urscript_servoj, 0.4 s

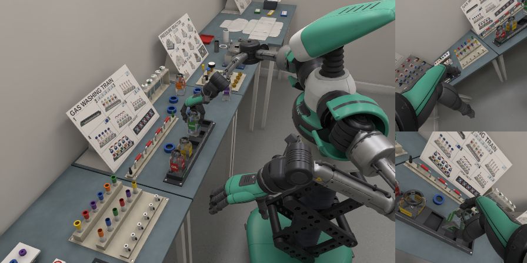R joints 83 53 -80 121 45 -91 86, 500 -167 127, 0 0 -100, 94 -34 0, 44, tips 15 17 124, 24 76 125, 6 77 125, -10 43 56, -22 42 51. L joints 109 107 -75 116 105 -79 -8, 378 433 298, -1 0 -100, -94 34 1, 96, tips 15 12 123, 21 -106 124, 4 -106 125, -13 -107 122, -28 -104 102. Torso joints 238. Base. Camera 469 911 908, 1 -79 -62, -100 0 -2
servoj([1.4422, 0.9191, -1.3926, 2.1092, 0.7778, -1.5854, 1.5009]) # right
rq_move(138) # right
set_thumb([0.015, 0.017, 0.124]) # right
set_index([0.024, 0.076, 0.125]) # right
set_middle([0.006, 0.077, 0.125]) # right
set_ring([-0.010, 0.043, 0.056]) # right
set_little([-0.022, 0.042, 0.051]) # right
servoj([1.8949, 1.8661, -1.3011, 2.0259, 1.8288, -1.3709, -0.1450]) # left
rq_move(0) # left
set_thumb([0.015, 0.012, 0.123]) # left
set_index([0.021, -0.106, 0.124]) # left
set_middle([0.004, -0.106, 0.125]) # left
set_ring([-0.013, -0.107, 0.122]) # left
set_little([-0.028, -0.104, 0.102]) # left
set_torso([0.238])
set_base([0.000, 0.000, 0.0000])

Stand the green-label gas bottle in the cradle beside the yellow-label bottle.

servoj([1.4292, 0.7644, -1.4225, 2.0217, 0.7286, -1.6153, 1.5594]) # right
rq_move(177) # right
set_thumb([0.016, 0.046, 0.116]) # right
set_index([0.023, 0.061, 0.122]) # right
set_middle([0.005, 0.062, 0.121]) # right
servoj([1.8971, 1.8662, -1.2976, 2.0276, 1.8305, -1.3742, -0.1425]) # left
set_base([0.000, 0.000, -0.0001])
